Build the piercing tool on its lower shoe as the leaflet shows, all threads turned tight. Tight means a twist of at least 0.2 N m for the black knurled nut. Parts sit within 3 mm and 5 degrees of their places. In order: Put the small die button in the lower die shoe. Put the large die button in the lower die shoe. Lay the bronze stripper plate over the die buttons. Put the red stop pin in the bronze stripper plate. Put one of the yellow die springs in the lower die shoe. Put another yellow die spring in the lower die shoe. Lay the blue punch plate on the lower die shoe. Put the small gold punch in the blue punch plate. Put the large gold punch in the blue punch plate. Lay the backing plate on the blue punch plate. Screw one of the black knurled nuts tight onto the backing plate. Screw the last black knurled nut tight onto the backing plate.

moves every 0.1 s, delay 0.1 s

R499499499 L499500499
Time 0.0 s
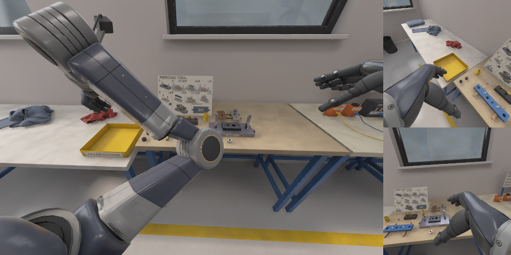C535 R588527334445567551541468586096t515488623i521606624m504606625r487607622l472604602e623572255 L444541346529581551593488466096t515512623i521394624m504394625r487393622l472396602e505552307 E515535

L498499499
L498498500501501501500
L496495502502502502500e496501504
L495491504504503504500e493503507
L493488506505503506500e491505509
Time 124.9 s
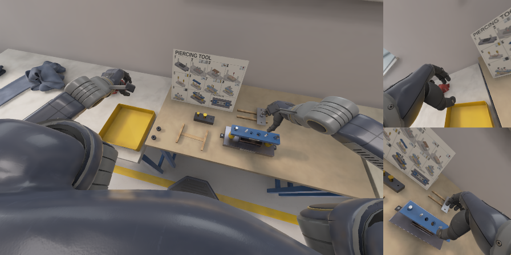C562 R581611321499600498519502598069t515505624i521588626m504588626r487588622l473591609e630555236 L429602358497594534508534406043t515482624i524425626m506425626r490460566l479461559e380569257 E514562

hold
hold
hold
Rt500499500i500503500m500501499r500499500
Rt500493500i501509500m500505500r500484496l501492502
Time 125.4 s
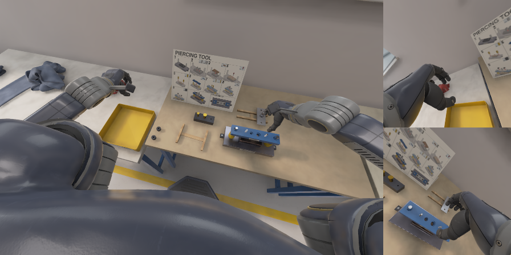C562 R581611321498600498519502598069t515505624i521589626m504589626r487588622l473591609e630556236 L429603358497594534508534406043t515482624i524425626m506425626r490460566l479461559e380570257 E514562

Rt500487500i502511500m501512500r501460479l504467499
Rt500485499i502514499m502515500r502455455l507449478
Rm502512499r502472452l505459454
Rr501491468l502482457
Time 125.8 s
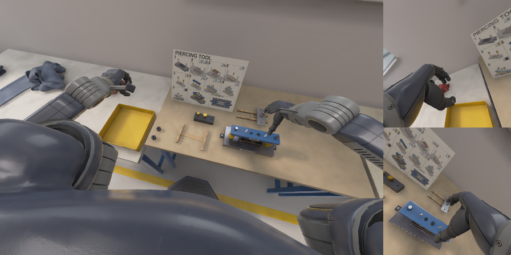C562 R581611321498600498519502598096t515490624i523604625m506604625r489540579l479538587e630556236 L429603358497594534508534406043t515482624i524425626m506425626r490460566l479461559e380570257 E514562

Rl499501475
Rt500499500m500501500r501501497l500502492
Rr501500498l500501497
R499500499t500506501i500496501m500496500r500500499l501500498
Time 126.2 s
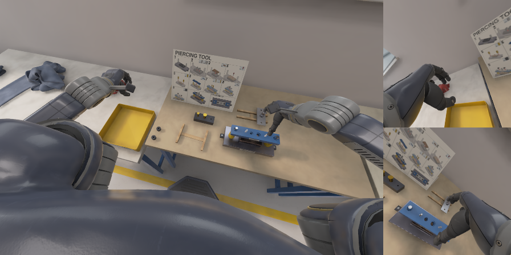C562 R581611321498600498519502598096t515488623i523606624m506606625r490540567l478539561e630556236 L429603358497594534508534406043t515482624i524425626m506425626r490460566l479461559e380570257 E514562

R489501504503500501500t500513501i500485501m500488500
R477504511506500501500t500514501i500485501m500487500
R465507517510500500500i500488500m500487500
R457509521514501501500t500505499i500488500m500487500e490530540
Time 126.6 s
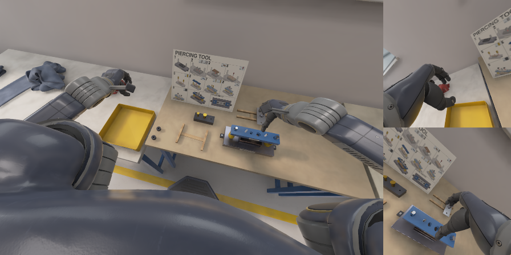C562 R572613326498600507519494598073t515503626i523590625m506592625r490540566l479539560e629562245 L429603358497594534508534406043t515482624i524425626m506425626r490460566l479461559e380570257 E514562

R453509523516501501500t500504498i500488500m500488500e484535544
R451509523515501501500t500510499i500488500m500488500e479537546
R452509523512501501500t500511500i500494500m500488500e472533548
R453509523508501501500t500512500i500495500m500495500e467527548
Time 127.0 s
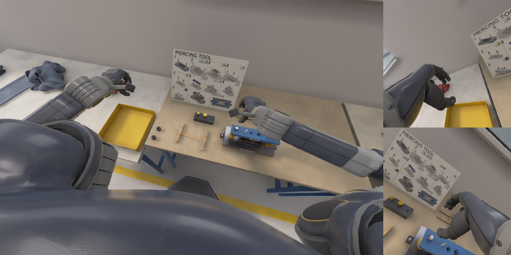C562 R551617337496596527521474594050t515512624i523576625m506577625r490540566l479539560e620576265 L429602358497594534508534406043t515482624i524425626m506425626r490460566l479461559e380570257 E514562

R453510524503501500500t500510500i500496500m500496500e462519550
R453510526499502500500t500505499i500496499m500497499r500500499l500500499e457512550
R453511527495501500500t500499500i500499500m500499500r500501500e455506546
R453513526491501499500t500504500i500498500m500498500e451501543
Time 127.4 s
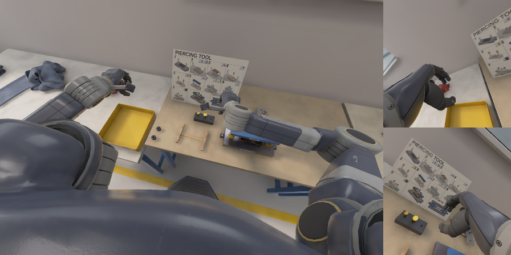C562 R531622348497597526523475594038t515520624i523572625m506572624r490540566l479539560e602582286 L429602358497594534508534406043t515482624i524425626m506425626r490460566l479461559e380570256 E514562

R455517525487501499500t501517497i499492499m500493499r500501498l500501498e449498538
R457521524485501499500t500501500i501500500m500500501r500499500l501500500e449498531
R467525519487500499500t500497501m500502501r500499501l500500501e457500521
R479528512490500499500i501505501e469504511
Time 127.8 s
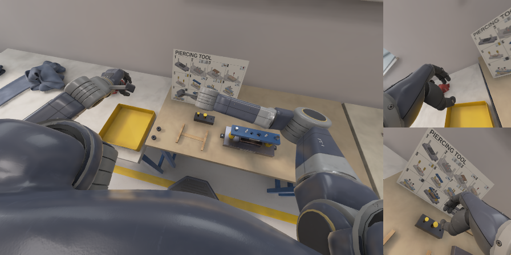C562 R513632358499600505524495597031t515524624i524570625m506571625r490540566l479539559e581582299 L429603358497594534508534406043t515482624i524425626m506425626r490460566l479461559e380570256 E514562

R491525505495500500500m500501500e483506503
R498518501
R501511499
R501507499500500500500
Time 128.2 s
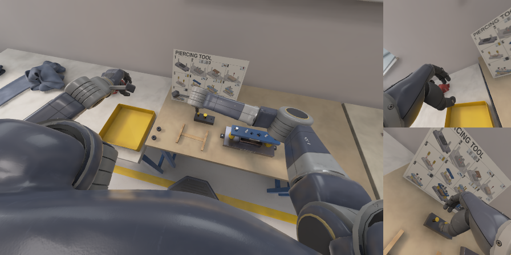C562 R510640359500600501524500597036t515522625i524572626m506572625r490540566l478539560e576584299 L429603358497594534508534406043t515482624i524425626m506425626r490460566l479461559e380570256 E514562

R501503499
hold
hold
hold
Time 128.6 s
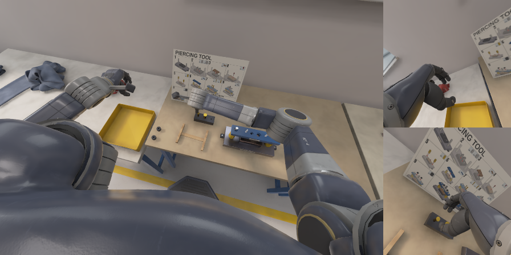C562 R510641359500600500524500597036t515522625i524572626m506572625r490540566l478539560e576585299 L429603358497594534508534406043t515482624i524425626m506425626r490460566l479461559e380570256 E514562

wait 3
R502499499
hold
R501499499
hold
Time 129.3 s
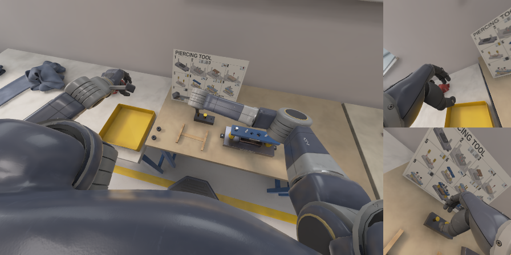C562 R510641360500600500524500597036t515522625i524572626m506572625r490540566l478539560e576585299 L429603358497594534508534406043t515482624i524425626m506425626r490460566l479461559e380570256 E514562

hold
R501509499t500506500i500494500m500495500
R502519499
R502524499t500506500i500494500m500495500
R501523499t500505500i500494500m500495500
R501518499t500505500i500494500m500495500e497505499
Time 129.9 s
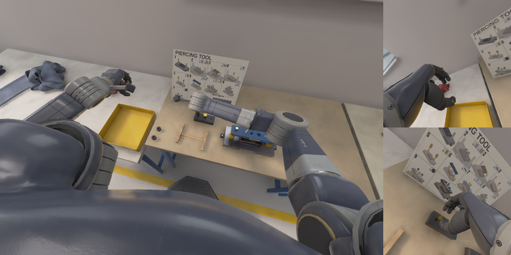C562 R511650360500600500524500597024t515528625i524566626m506567625r490540566l478539560e574589297 L429603358497594534508534406043t515482624i524425626m506425626r490460566l479461559e380570256 E514562

R501512498t500505500i500494500m500495500
R501506499t500505500i500494500m500495500
Rt500505500i500494500m500495500
Rt500505500i500494500m500495500
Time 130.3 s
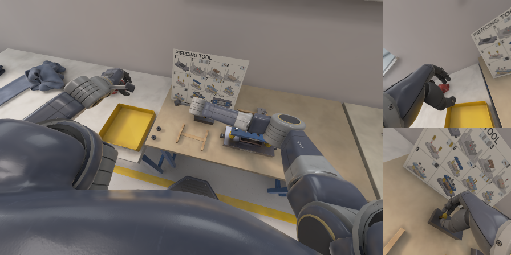C562 R511654360500600500524500597011t515534625i524558626m506560626r490540566l478539560e574589297 L429602358497594534508534406043t515482624i524425626m506425626r490460566l479461559e380570256 E514562

R500499498t500501500i499498500m500497500
Rt500506498i499497499m500498499r500501499l501500499
Rt501511496i499496498m500497498r500500497l501500497
Rt501514495i499494497m500495497
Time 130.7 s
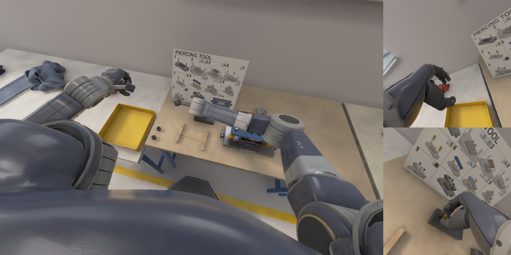C562 R511654360500600500524500597008t515534625i524556626m506558626r490540566l479539559e574590297 L429602358497594534508534406043t515482624i524425626m506425626r490460566l479461559e380570256 E514562

R501499499t501512496r500500497l501500497
Rm500494497r500500497l501500497
Rr500500497
R501496499r500500497l500500498
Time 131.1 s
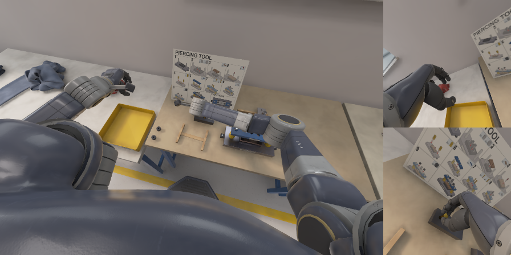C562 R511654360500600500524500597006t516536624i524556625m507559625r490540562l479539555e574590297 L429602358497594534508534406043t515482624i524425626m506425626r490460566l479461559e380570256 E514562

R501482499r500500497l500500498
R503467497502499500500
R512458491507497501500r500501498l500501498e525487498
R525455483512496501500e540489489
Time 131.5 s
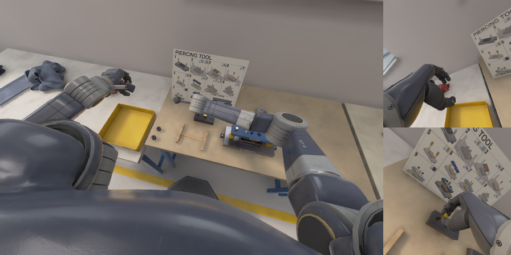C562 R512644359499600503523497597006t516536624i524556625m507559625r490540559l479539553e580586297 L429602358497594534508534406043t515482624i524425626m506425626r490460566l479461559e380570256 E514562

R537459476515495501500e551493477
R544465471516493500500r500501499l500501499e557495465
R548470469514492500500e558492457
R549474468510492499500e556486451
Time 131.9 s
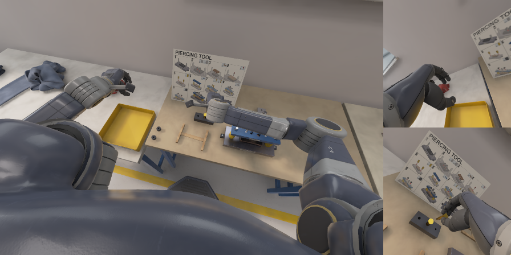C562 R527628350497597525514476596006t516536624i524556625m507559625r490541557l478541552e604583283 L429602358497594534508534406043t515482624i524425626m506425626r490460566l479461559e380570256 E514562

R550476469505492498500r499501499l500501499e552477447
R550476470500491497500e547465444
R551477470494491497500e541450443
R551478470489492497500m499493497r500502499e531437445
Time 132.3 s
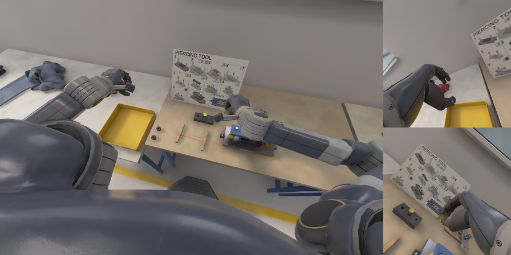C562 R549617337497595530501470595006t516536624i524556625m507559625r490542556l478542551e624568259 L429602358497594534508534406043t515482624i524425626m506425626r490460566l479461559e380570256 E514562

R551482471485492497500e520426447 Le500501501
R550488472483493497500e508425452
R541499478486495498500e500446465
R528510485490497499500e497472483
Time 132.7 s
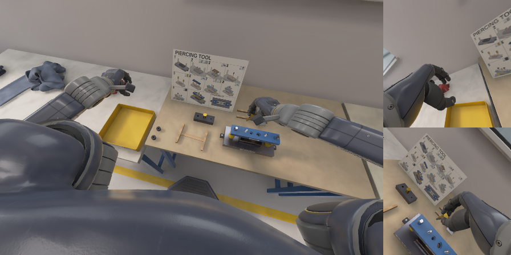C562 R571611325499600509490491599006t516536624i524555625m506559625r490543556l478542550e629540240 L429602358497594534508534406043t515482624i524425626m506425626r490460566l479461559e380570257 E514562

R516518492494498500500
R507519497497499500500
R502515499
R500508499
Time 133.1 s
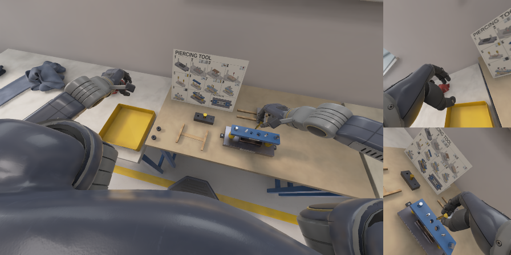C562 R576619321499600500487499599006t516536624i524555625m506559625r490543556l478542550e629542238 L429602358497594534508534406043t515482624i524425626m506425626r490460566l479461559e380570257 E514562

R499503499
hold
hold
hold
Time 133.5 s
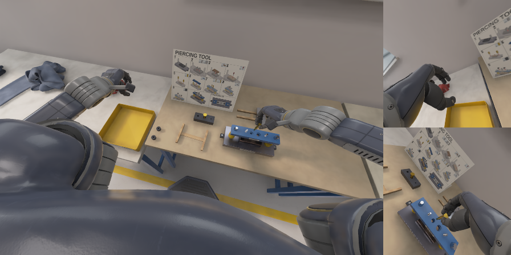C562 R576620321499600501487499599006t516536624i524555625m506559625r490543556l478542550e629543239 L429602358497594534508534406043t515482624i524425626m506425626r490460566l479461559e380570257 E514562

hold
hold
R500506498501500498500
R499513497501500497500
R498516498501500498500
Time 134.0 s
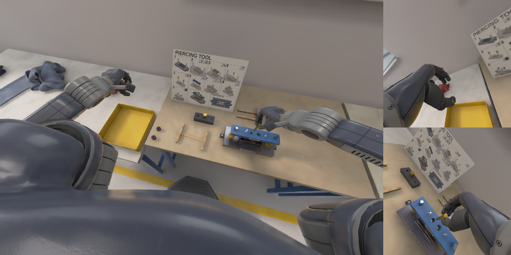C562 R576623321502600501487499599006t516536624i524555625m506559625r490543556l478542550e630546239 L429602358497594534508534406043t515482624i524425626m506425626r490460566l479461559e380570257 E514562

R499516499501500498500
R499516498
R499516498e499514503
R500516499
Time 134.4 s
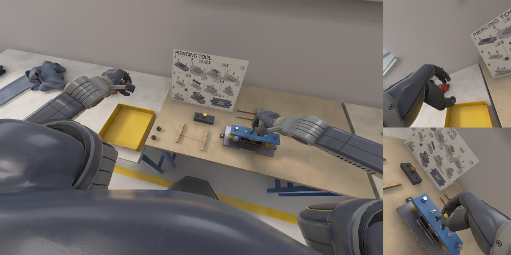C562 R576630321504600502487499599006t516536624i524555625m506559625r490543556l478542550e630553240 L429602358497594534508534406043t515482624i524425626m506425626r490460566l479461559e380570257 E514562

R500515499
R500515499
R500514499
R500511499
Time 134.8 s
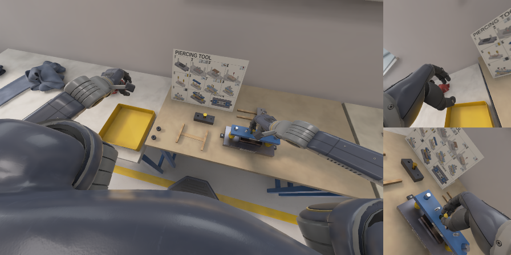C562 R576637321503600502487499599006t516536624i524555625m506559625r490543556l478542550e629560240 L429602358497594534508534406043t515482624i524425626m506425626r490460566l479461559e380570257 E514562

R500507498
R500503498
R500501499
hold
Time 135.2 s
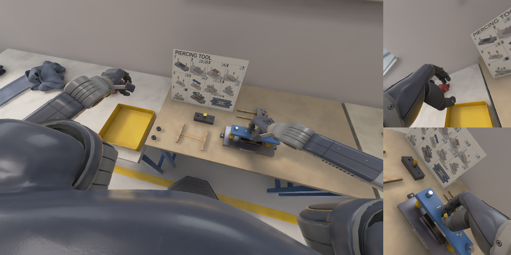C562 R576639321504600502487498599006t516536624i524555625m506559625r490543556l478542550e629562240 L429602358497594534508534406043t515482624i524425626m506425626r490460566l479461559e380570257 E514562

hold
hold
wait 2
Rt500510497i499496499
R499500499
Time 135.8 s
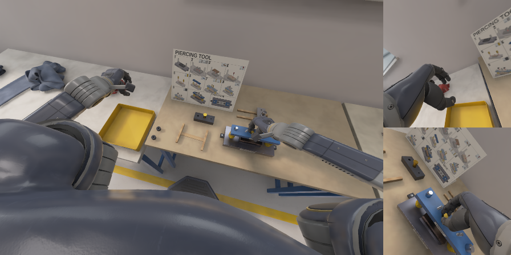C562 R576639321504600502487499599006t516536624i524556625m506559625r490543556l478542550e629562240 L429602358497594534508534406043t515482624i524425626m506425626r490460566l479461559e380570257 E514562

hold
hold
R500500499t500507498i499497499m500495497
Rt500504499i499499500m500497499
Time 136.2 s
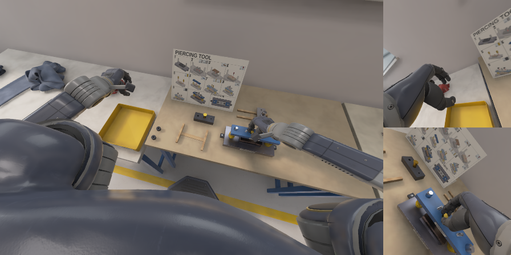C562 R576639321504600502487499599006t515536624i524556626m506559625r490543556l478542550e629562240 L429602358497594534508534406043t515482624i524425626m506425626r490460566l479461559e380570257 E514562

R500501499t501500500i501500500m500499500
Rt500499500i500501500m500501500
Rt500497500i500503500m500502500
Rt500496500i500504500m500504500
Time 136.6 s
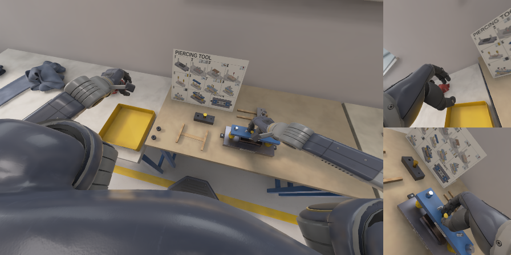C562 R576639321504600502487498599009t515535624i524557626m506561626r490543556l478542550e629562240 L429602358497594534508534406043t515482624i524425626m506425626r490460566l479461559e380570257 E514562

Rt500492500i500509500m500506500r500499502l500499501
Rt500492500i500510499m500506499r500496504l501498505
Rt500492500i499509499m500502499r500499505l500499504
Rt500494501i499504500r500499503l501499506
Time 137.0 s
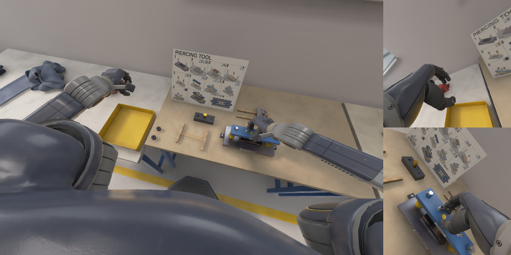C562 R576639321503600502487499599023t515529624i524567625m506567625r490541559l478540554e629562240 L429602358497594534508534406043t515482624i524425626m506425626r490460566l479461559e380570257 E514562

Rt500495501i500499501r500501504
Rl501499504
R499493499502500500500t501485500i500507500m500509500r500500503
R497479500504500500500t501484500i500510500r500500502
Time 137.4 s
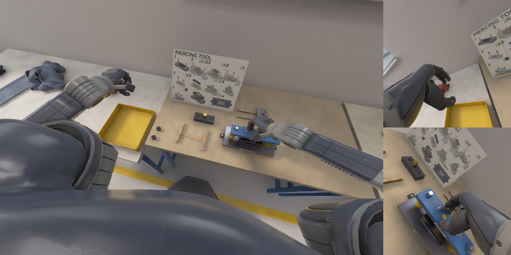C562 R575638321503600503487498599030t515523624i524568626m506568625r490541564l479539559e629562240 L429602358497594534508534406043t515482624i524425626m506425626r490460566l479461559e380570257 E514562

R486470507508500501500t500492500i500508500e500497501
R470471516513500501500t500501500i500502500r500499501
R456478525516500501500t500505500r500499501
R449487531516501502500
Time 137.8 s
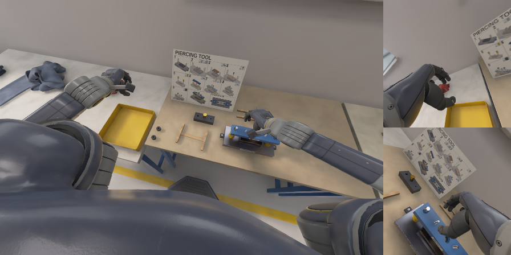C562 R564627329502598520487481597044t515516624i524575626m506575625r490540565l479539559e627570244 L429602358497594534508534406043t515482624i524425626m506425626r490460566l479461559e380570257 E514562

R446494534512501502500r500500501e473549547
R445499535e468531561
R446504536497500501500e463515568
R446508536489500501500e456501572
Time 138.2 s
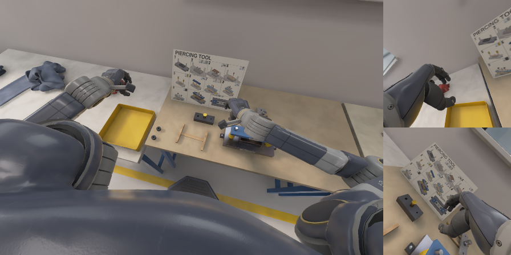C562 R540626344500596527489473596042t516518624i524575626m506575625r490540566l479539559e614585268 L429602358497594534508534406043t515482624i524425626m506425626r490460566l479461559e380570257 E514562

R450514534484500500500e453494565
R457522529483500500500e453494551
R470526520486500500500
R486525509492500500500
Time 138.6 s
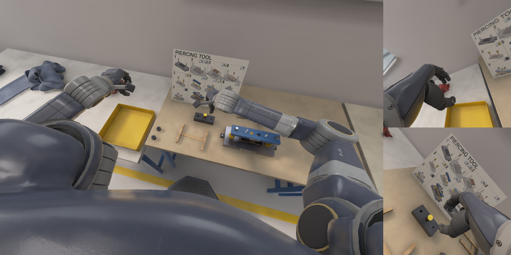C562 R522635356501600503489497599042t516518624i524575626m506575625r490540566l479539559e595583290 L429602358497594534508534406043t515482624i524425626m506425626r490460566l479461559e380570256 E514562

R498520501497500500500
R502512499
R502506499
hold
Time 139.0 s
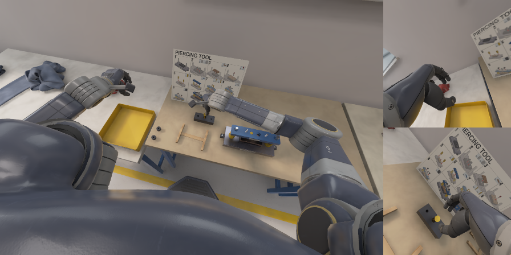C562 R520642357501600500489500599042t516518624i524575626m506575625r490540566l479539559e592586291 L429602358497594534508534406043t515482624i524425626m506425626r490460566l479461559e380570256 E514562

hold
hold
hold
hold
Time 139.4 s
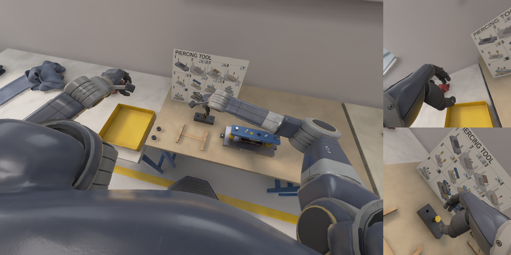C562 R521642357501600501489500599042t516518624i524575626m506575625r490540566l479539559e592586291 L429602358497594534508534406043t515482624i524425626m506425626r490460566l479461559e380570256 E514562

hold
R502499498
hold
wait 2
R501509499500501501500t499505500i500494500m500496500
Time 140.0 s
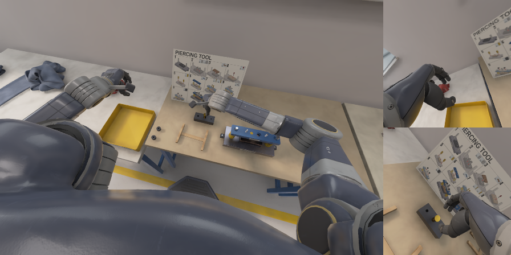C562 R521642357501600501489500599042t516518624i524575626m506575625r490540566l479539559e593586290 L429602358497594534508534406043t515482624i524425626m506425626r490460566l479461559e380570256 E514562

R501519500e497506498
R501523500i500494500m500496501
R500521499t500504500i500494500m500496501
R501517498t500504500i500494500m500495500
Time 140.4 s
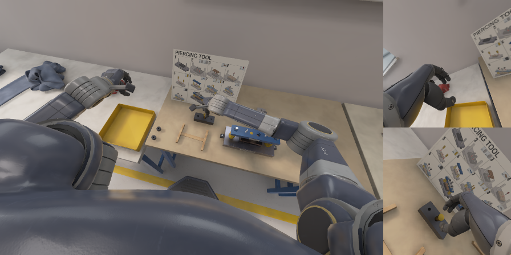C562 R521651357500600500490500599031t515523624i524568626m506570626r490540566l479539559e591589289 L429602358497594534508534406043t515482624i524425626m506425626r490460566l479461559e380570256 E514562

R501512498t500504500i500494500m500494500
R501506499500500500500t500504500i500494500m500494500
Rt500504500i500494500m500495500
Rt500504500i500494500m500494500
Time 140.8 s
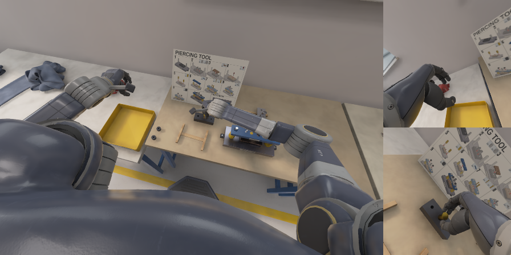C562 R521654357500600500490500599019t515528624i524561626m506563626r490540566l479539559e591591289 L429602358497594534508534406043t515482624i524425626m506425626r490460566l479461559e380570256 E514562

Rt500505500i500499500m500494500
Rt501500500m500494500
Rt500503499i499496499m500499499
Rt500507498i499492498m500497498r500500499l500500499
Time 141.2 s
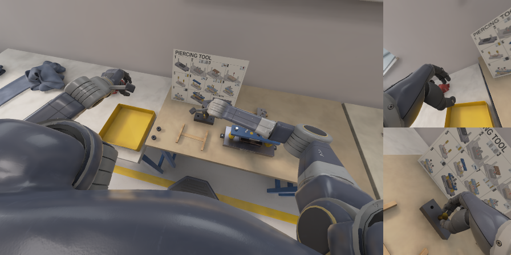C562 R521654357500600500490500599016t515528625i524560626m506559626r490540566l479539559e591591289 L429602358497594534508534406043t515482624i524425626m506425626r490460566l479461559e380570256 E514562

Rt500510498r500500497l500500497
Rt501510498m500496498
Rr500500497
R501496498r500500497l501501498
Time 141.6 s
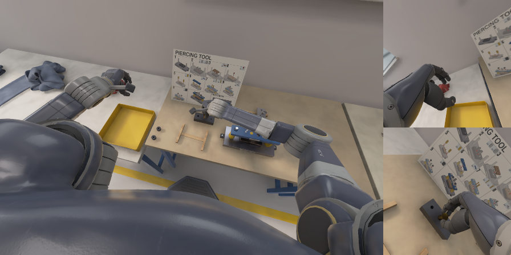C562 R521654357500600500490500599014t515530625i525558626m506559625r490540563l479539557e591591288 L429602358497594534508534406043t515482624i524425626m506425626r490460566l479461559e380570256 E514562

R501483498t501510497i498494498l501501498
R503467498502500500500r500500497l501501498e509486504
R512456491507500500500l500500498e521486494
R523454483512500501500t502511497m500495498r500501497l500500498e532491480
